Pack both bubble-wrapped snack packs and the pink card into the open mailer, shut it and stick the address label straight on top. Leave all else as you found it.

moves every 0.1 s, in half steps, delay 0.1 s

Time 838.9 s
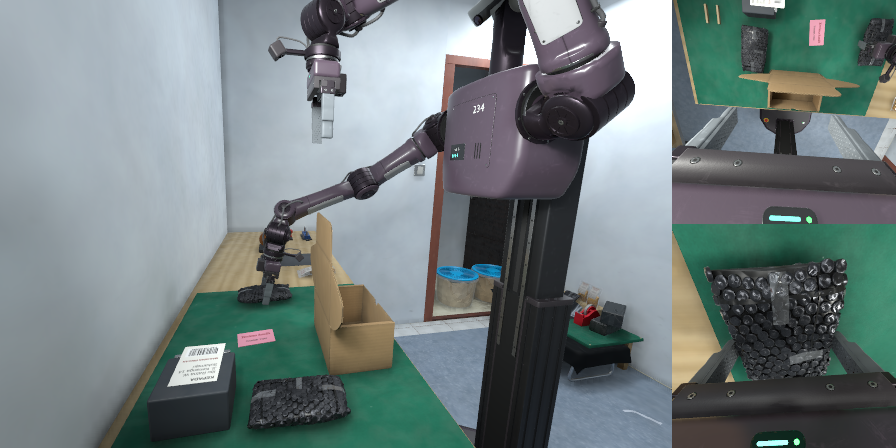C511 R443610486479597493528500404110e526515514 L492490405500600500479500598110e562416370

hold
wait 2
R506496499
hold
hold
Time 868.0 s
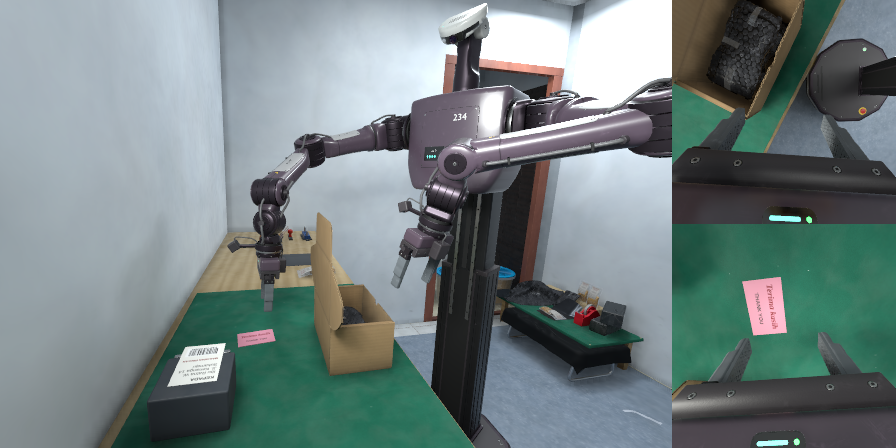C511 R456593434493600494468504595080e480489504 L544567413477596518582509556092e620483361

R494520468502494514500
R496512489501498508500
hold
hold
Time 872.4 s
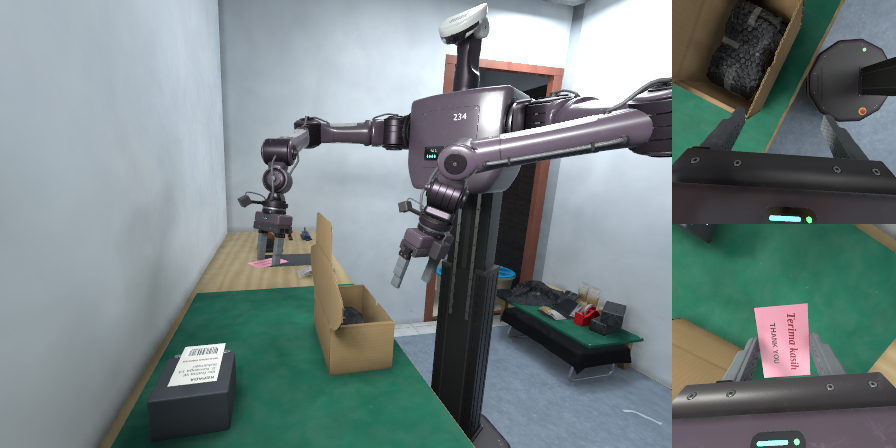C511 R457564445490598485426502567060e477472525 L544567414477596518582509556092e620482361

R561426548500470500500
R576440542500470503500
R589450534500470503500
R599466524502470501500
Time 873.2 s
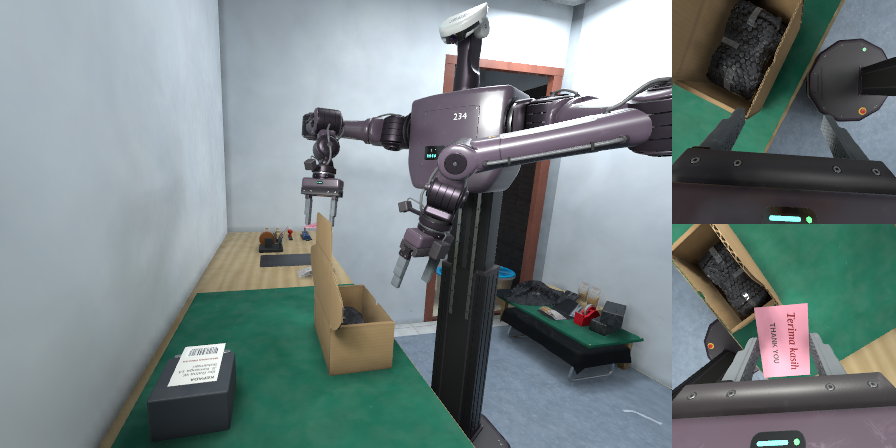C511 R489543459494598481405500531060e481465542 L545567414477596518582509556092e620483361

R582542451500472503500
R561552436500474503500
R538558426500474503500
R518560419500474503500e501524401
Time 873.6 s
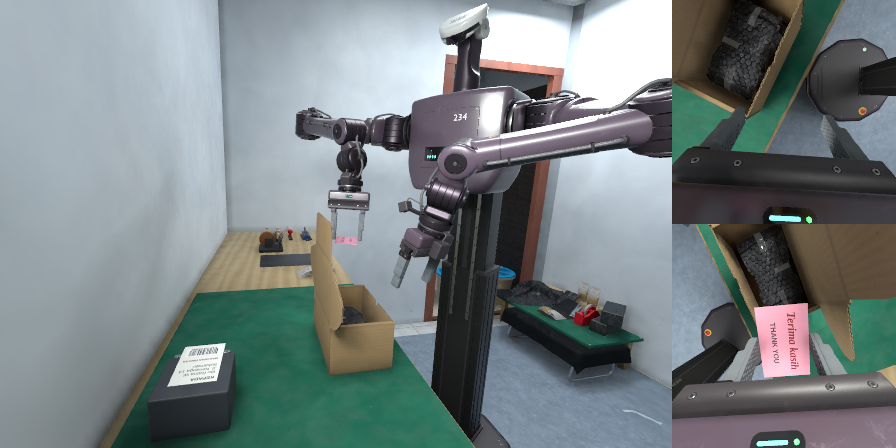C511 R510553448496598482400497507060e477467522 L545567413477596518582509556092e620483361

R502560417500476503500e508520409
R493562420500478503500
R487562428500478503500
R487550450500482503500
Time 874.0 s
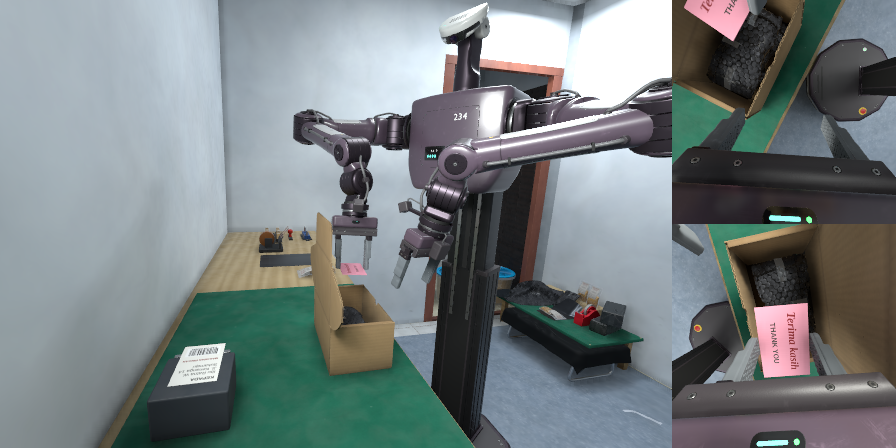C511 R511567430498598483401496488060e479472501 L545567413477596518582509556092e620483361

R490536473500488500500
R494518491
hold
R499498504499500502500
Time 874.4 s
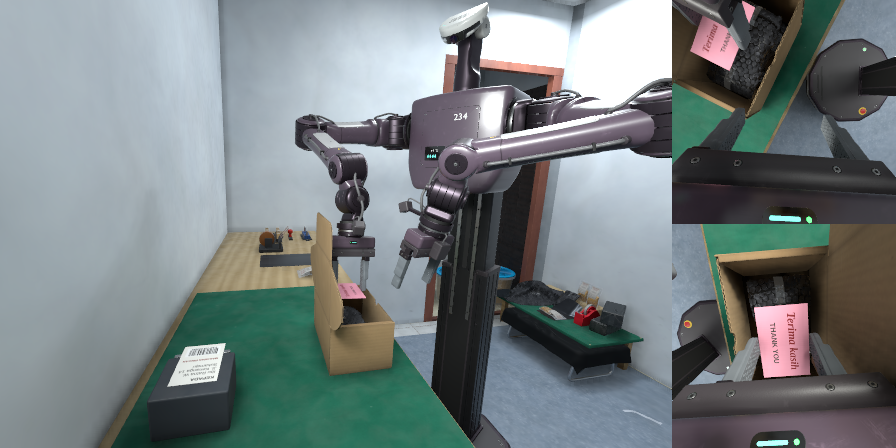C511 R510576422499599483402495478060e481476494 L545567413477596518582509556092e620482361

hold
hold
hold
hold
hold
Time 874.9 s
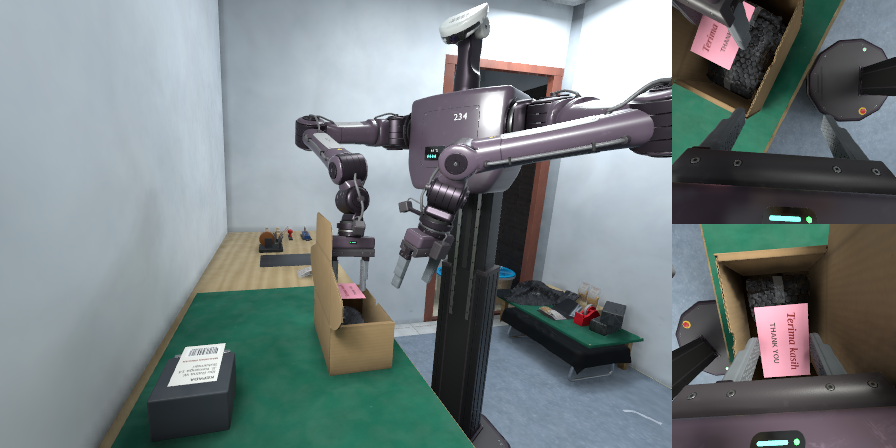C511 R509576422498599483403495478060e481476494 L545567413477596518582509556092e620482361

R499498502
hold
hold
hold
R503512502
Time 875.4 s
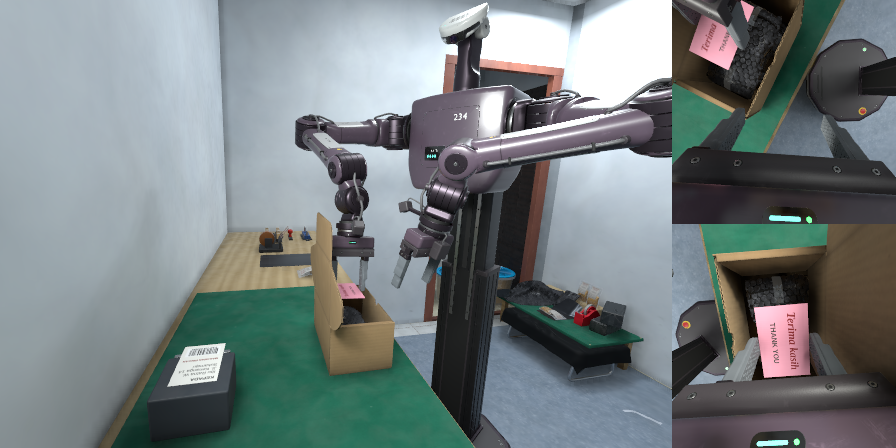C511 R509576422498599483403495478060e481476494 L545567413477596518582509556092e620482361

R503526502
R502538501
R500546503
R500546503
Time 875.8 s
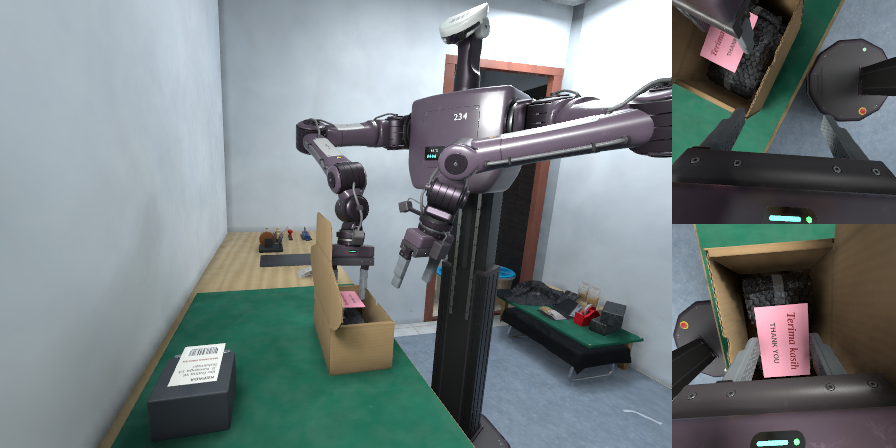C511 R509582422498599483403495478060e481479493 L545567413477596518582509556092e620482361

R502538501
R502526501
R502518504
R500508503
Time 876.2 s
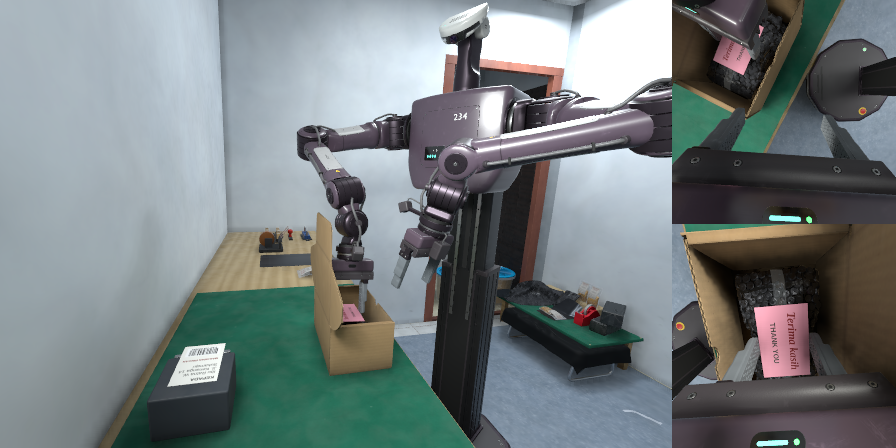C511 R509590422498599483403495478060e483484492 L545567413477596518582509556092e620482361

hold
hold
hold
R502498501500500500518
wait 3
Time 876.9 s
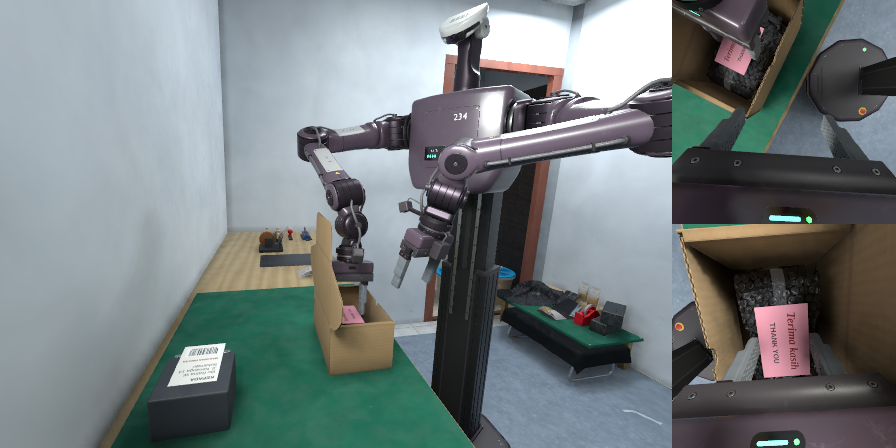C511 R509591422498599483403495478060e483485492 L545567413477596518582509556092e620482361

hold
hold
R502494504
R505486504
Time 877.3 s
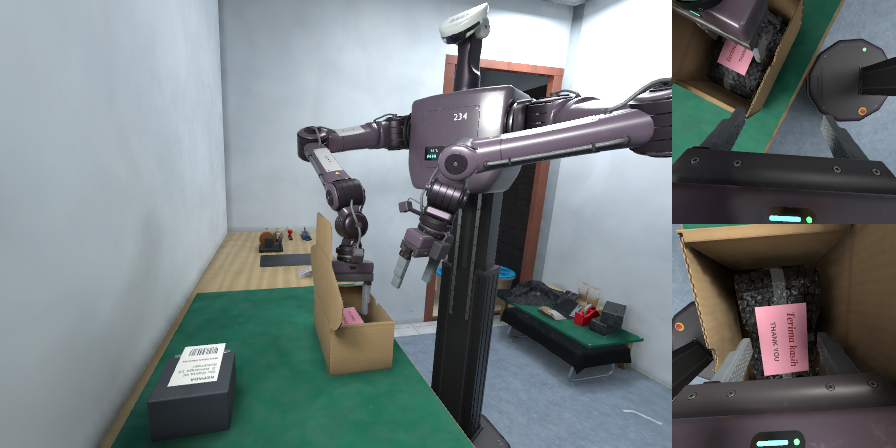C511 R509591422498599483403495478078e483485492 L545567413477596518582509556092e620482361

R509466504
R518440506500502500500
R524420508500512500500
R527414510500524500500e494458501
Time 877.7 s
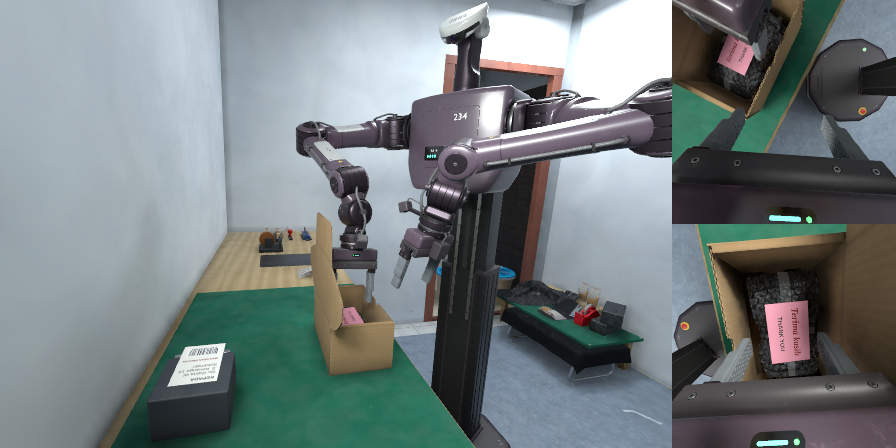C511 R512581422498598483402495480078e482481493 L545567413477596518582509556092e620482361

R527420518498530499500
R522430527497532500500
R515448526496528499500
R508468519496520499500
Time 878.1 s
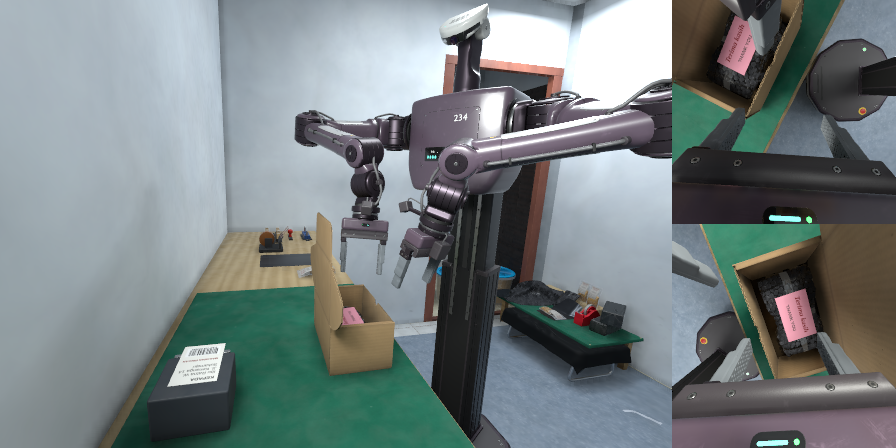C511 R517564426494598481400495503078e480473495 L545567413477596518582509556092e620483361

R506484509498512499500
R505494504
hold
hold
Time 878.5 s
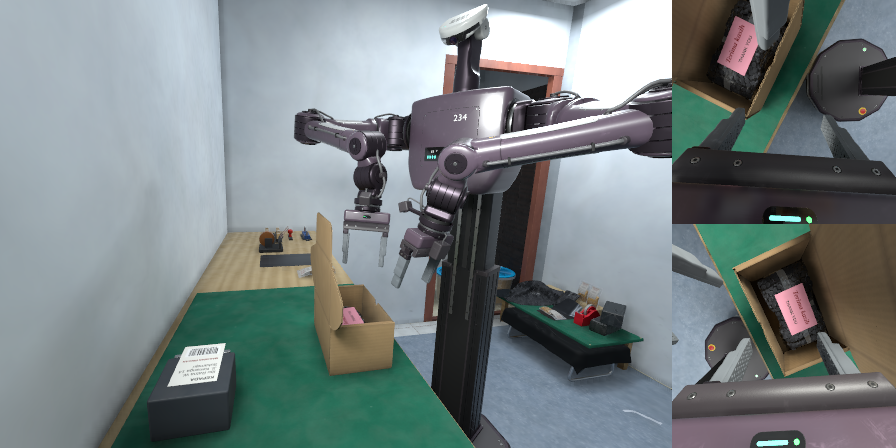C511 R518561428494598481401496511078e480472497 L545567413477596518582509556092e620483361

hold
hold
hold
R502500504
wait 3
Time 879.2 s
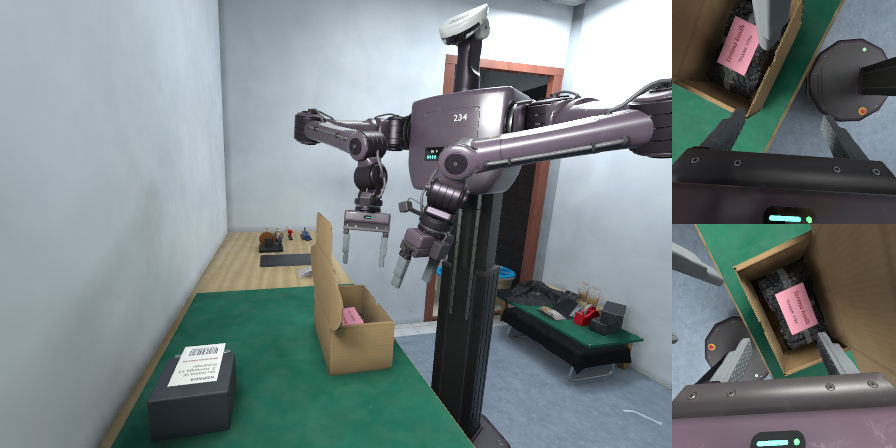C511 R518562428494598481401496511078e480472497 L545567413477596518582509556092e620483361

B500502498
B501510494
B502521488
B503531482
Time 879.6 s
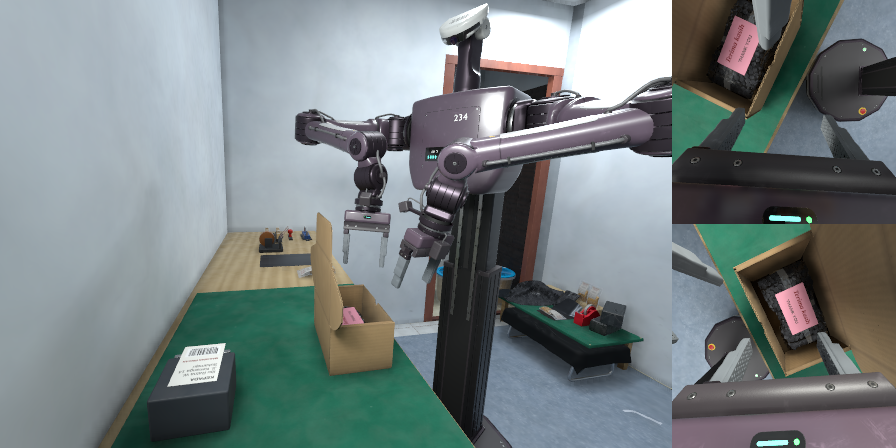C511 R519562428494598480401496512078e481472497 L545567413478596518583509555092e620483360

B504540478
B505547474
B505552470
B506555468
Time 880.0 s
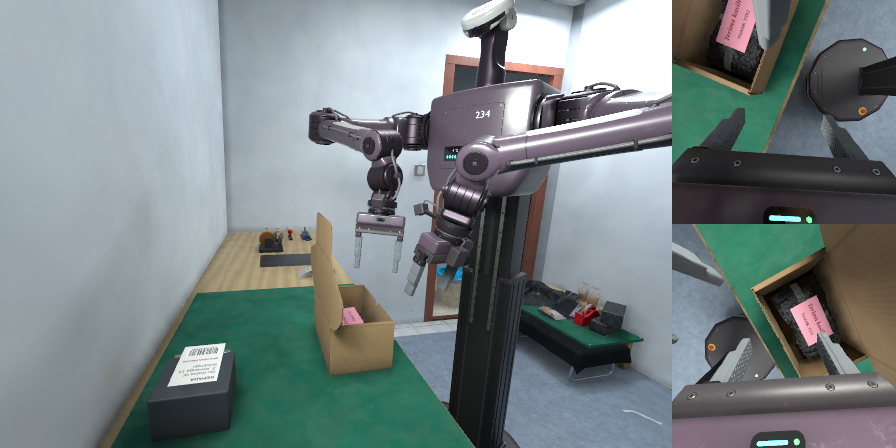C511 R526561418492598481402496519078e492472491 L551567401479596520587509549092e622483345

B506556468
B506555469
B506551470
B505546473
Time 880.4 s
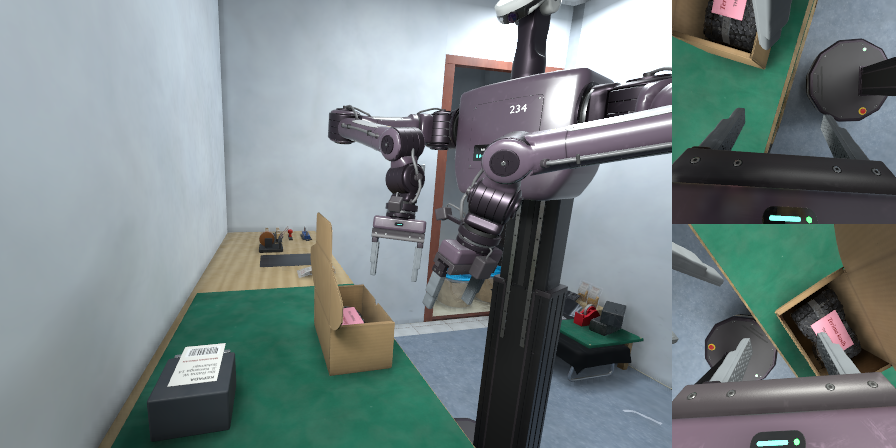C511 R534562406490598482404496529078e507472482 L557567386481596522591509540092e621483323

B504539478
B503530483
B502520488
B500509494
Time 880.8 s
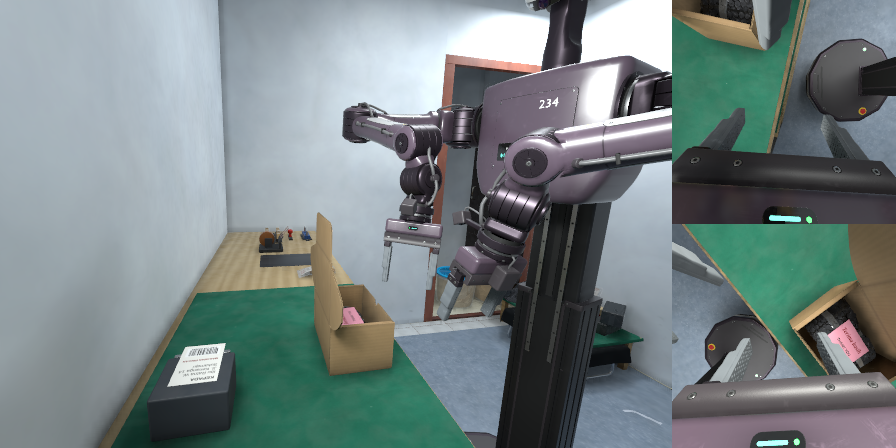C511 R538562397489598483406495535078e517472474 L560567375482596524594509534092e620483308

hold
hold
hold
hold
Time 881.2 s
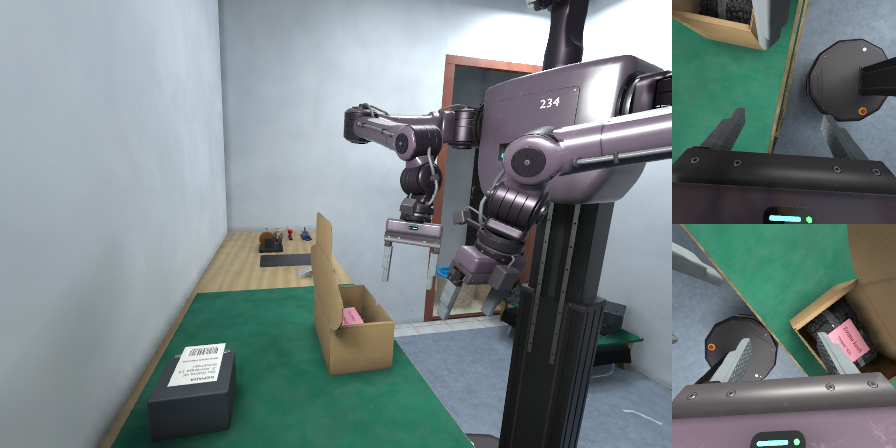C511 R538562398489598483407496535078e518472474 L560567376483596523594509533092e619483306

hold
hold
hold
hold
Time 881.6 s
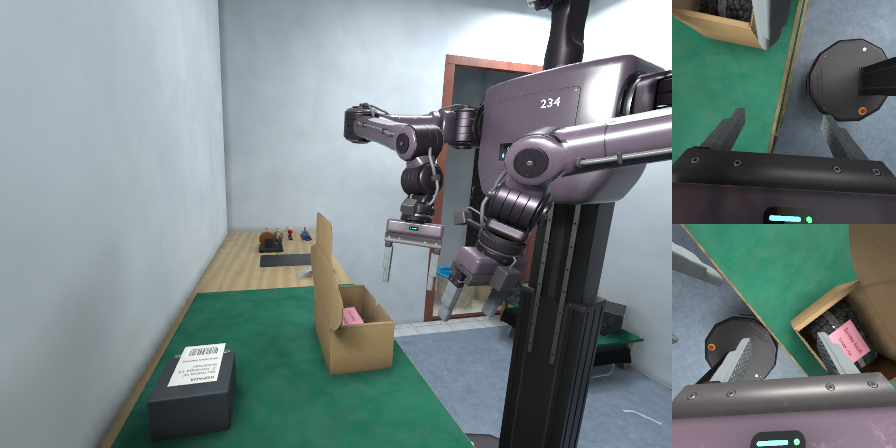C511 R538562396489598483407496535078e518472473 L560567375483596523594509533092e620483306

R500498506500506500460 L489494500503502499460
R497496512500514500460 L474488496506506496460
R494492519498524499460 L451478489509510493460
R489490526498532499500e500484515 L430468482512512492500
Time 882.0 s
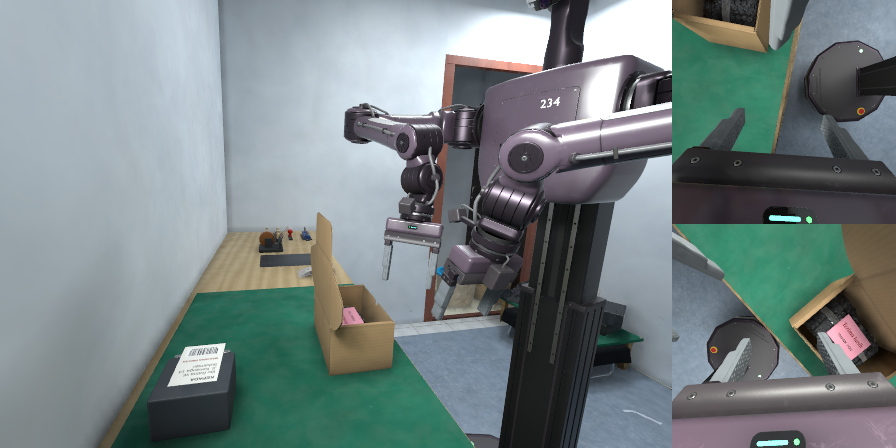C511 R538561398488598484410496542074e518472473 L556565374486595527595506530092e618482306

R488488530500536500468e501474509 L421464481512512492500
R489488532500538500500e501478513 L419462482510510496460
R490488535498538499500e503474514 L416464483510508497469
R488488534497538501500e502470520 L415464485509506499500
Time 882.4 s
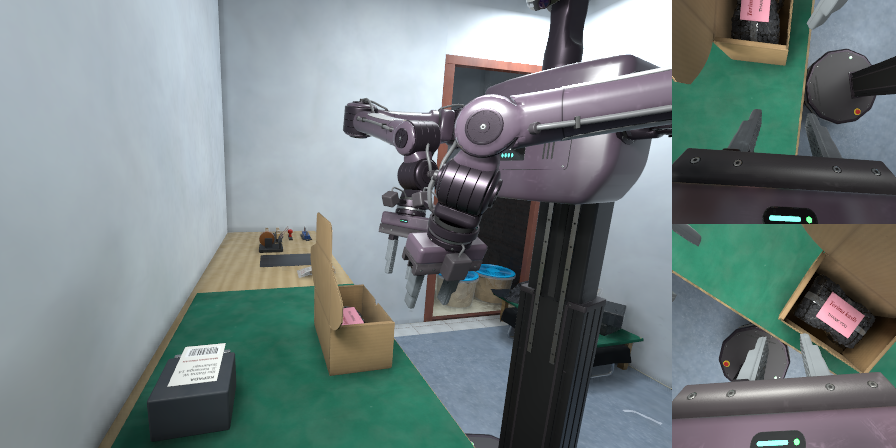C511 R535559405484598487425497566038e518468477 L537558370493593537597498522052e609479311

R486488533497536501500 L413468491506504500500
R486488533498536499500e503482525 L412476494506502502500
R486488533496536498500e505476524 L409486500503498503500
R486488533496538498500e505484524 L416498505502496505500
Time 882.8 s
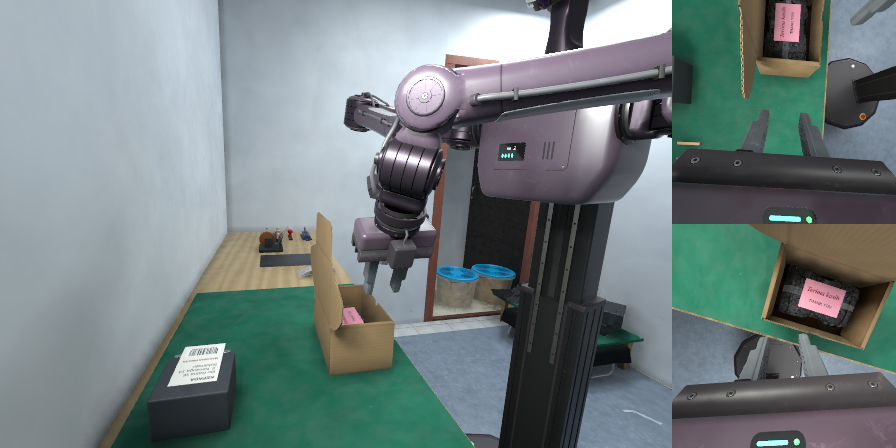C511 R531556412481598489447499585035e519463482 L517552367494591542598497520035e595475320

R488490536498538499500 L439508507
R486490535497536501500 L464512505500498504500
R485488533496536500500e508482529 L486508503
R485488533496536498500e510474530 L500502500499498502500
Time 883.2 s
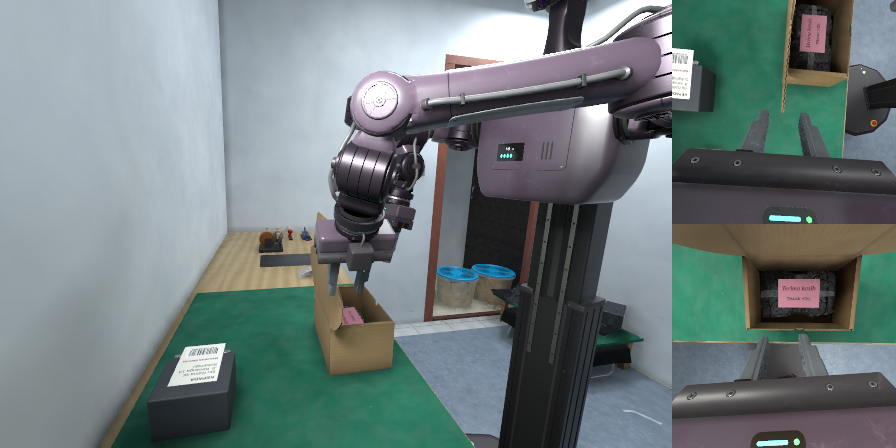C511 R527554420479597492473502596035e520460488 L504553369491590543598499521035e585475331

R484490534496536498500
R481490536496536498500
R481490536496536498500
R479492537496538498500
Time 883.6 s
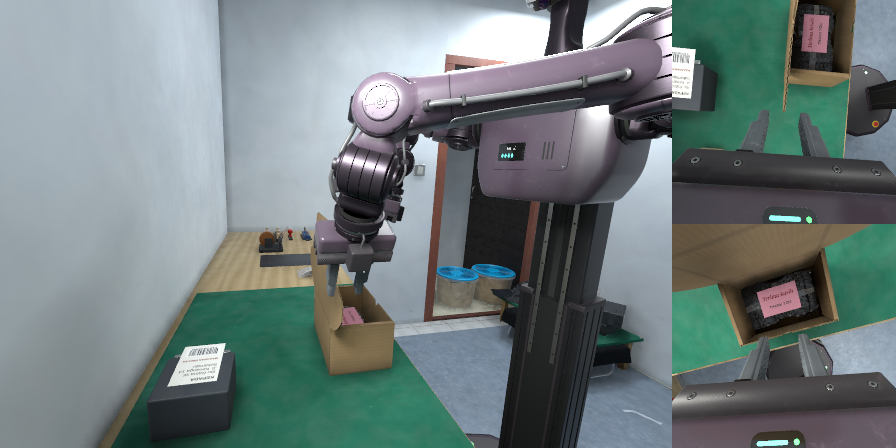C511 R523552427479598495502505600035e523458496 L504553369491590542598500522035e585475332

R479492537494538498500
R479490537494536498500
R477490536496536498500
R474490537494536498500
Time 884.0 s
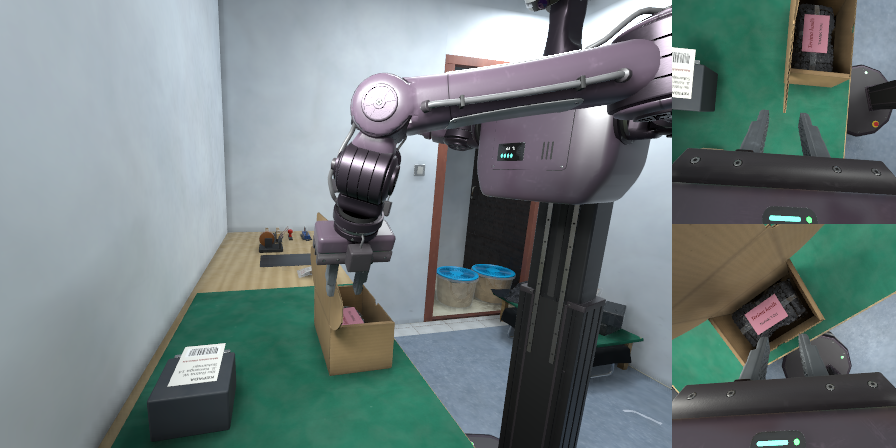C511 R517551436479598497530509595035e526459506 L504554369491590542598500522035e585475332

R474490537494536498500e517502533
R473490539495536496500
R472490536495536496500
R470490537495536496500
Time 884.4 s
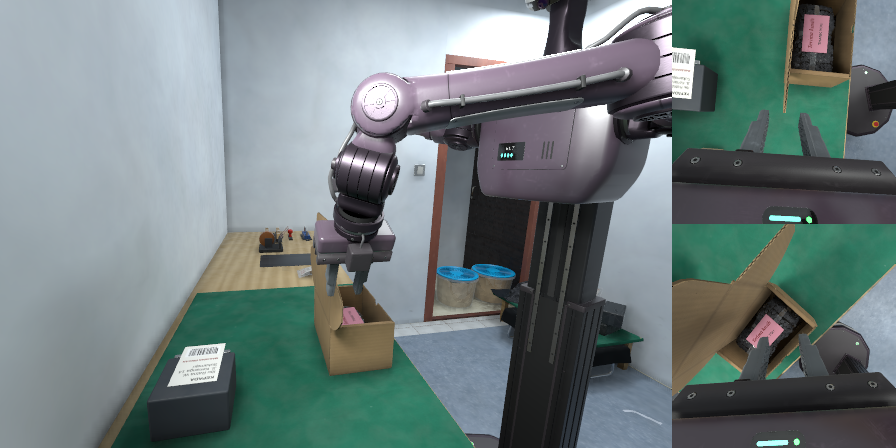C511 R510549444482598499556512582035e530460514 L504554369491590542598500522035e585475332

R466490536495536496500
R464488535496538494500
R464490535497536492500
R460492534497536492500
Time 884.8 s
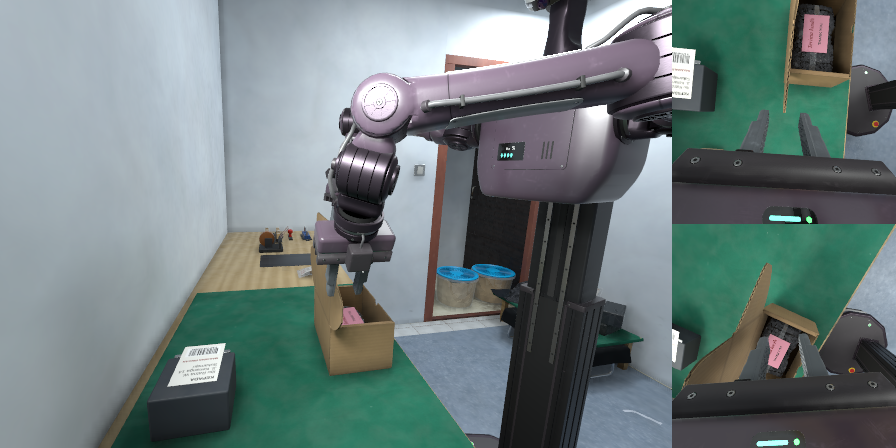C511 R502547453486599500578511562035e534462520 L504554369491590542598500522035e585475332

R455496531497536492500
R452500528497534490500
R450510521498534488500e481494473
R452518511500532489500e476490464
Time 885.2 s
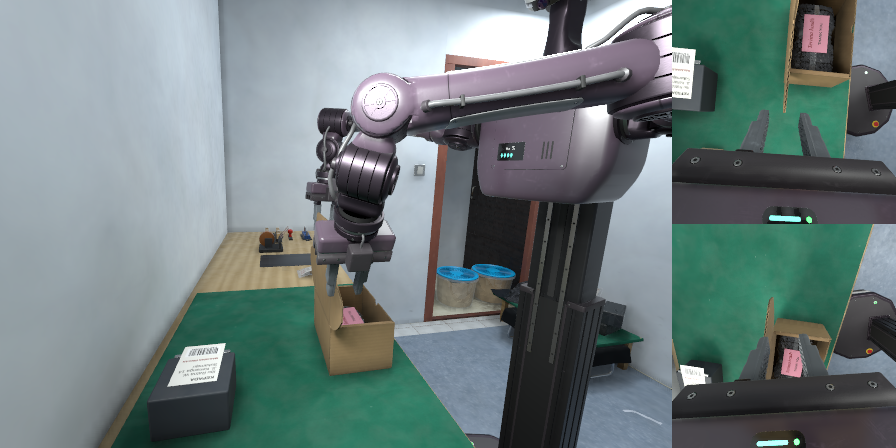C511 R491547459494600500592506538035e534463521 L504554369491590542598500522035e585475332

R464518503499526491500e476498464
R479516498500516496500
R492508499501508498500
R502500501
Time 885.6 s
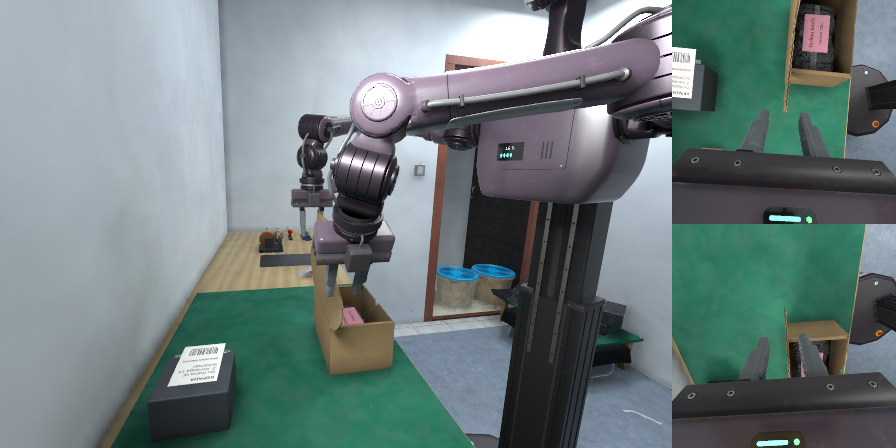C511 R483551460500600500597500522035e530462515 L504554369491590542598500522035e585475331

hold
hold
hold
hold
R503498497
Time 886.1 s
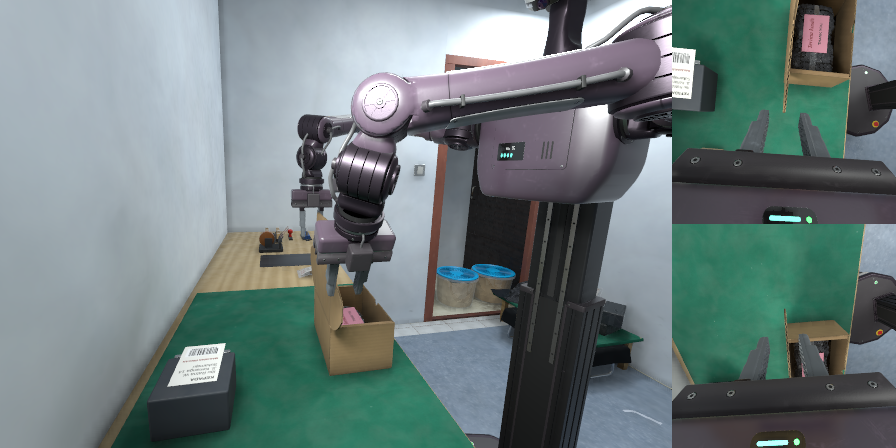C511 R484551460500600500598500522035e530463515 L504554369491590542598500522035e585475331

R504498495
hold
hold
hold
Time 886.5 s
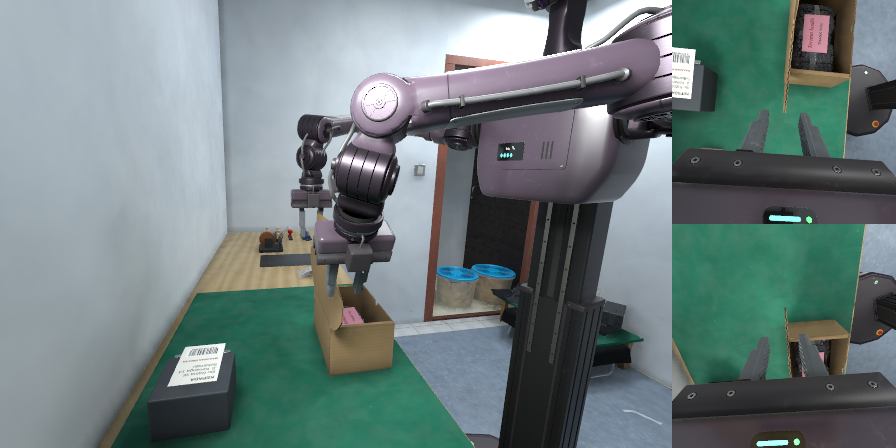C511 R484551460500600500598500522035e530463514 L504554369491590542598500522035e585475331

R504506500500500500491 L503506503500500500490
R506516500 L503516508
R506528500 L502526512
R506536500 L500532515500502500500
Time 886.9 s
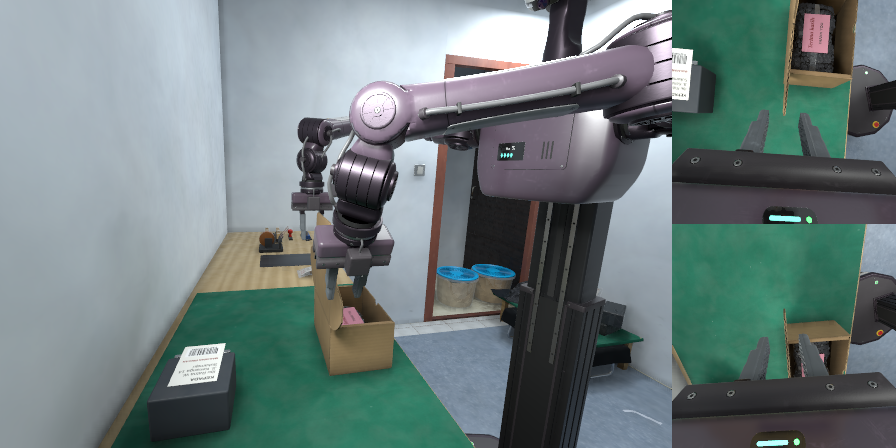C511 R484554460500600500598500522034e529463514 L504556370491590542598500522035e584476332

R504538500 L501534518
R503536499499502502500 L500534515
R503530499 L502526512
R504520500 L504518510
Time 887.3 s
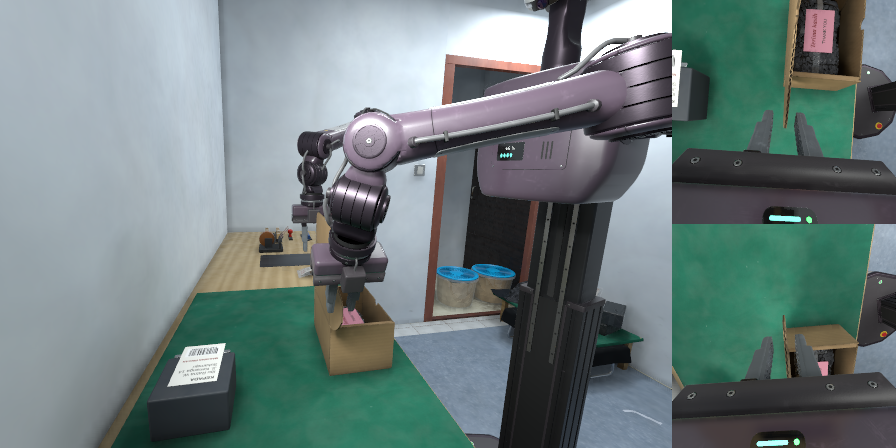C511 R484563460500600500598500521026e529466513 L503564374492590542598499521025e582480336

R504508500 L504508506
hold
hold
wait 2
R503498499500500500474 L504498500500500500475
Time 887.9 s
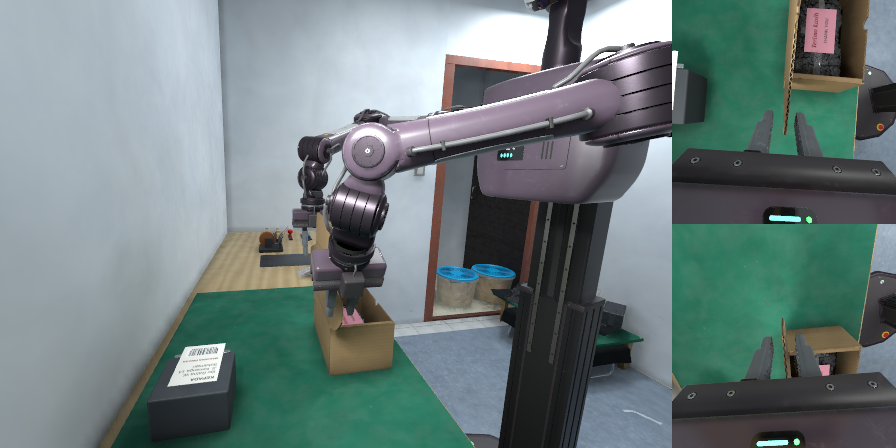C511 R484565460500600500598500521026e528467513 L503566375491590542598500521025e582482337

hold
hold
hold
hold
hold
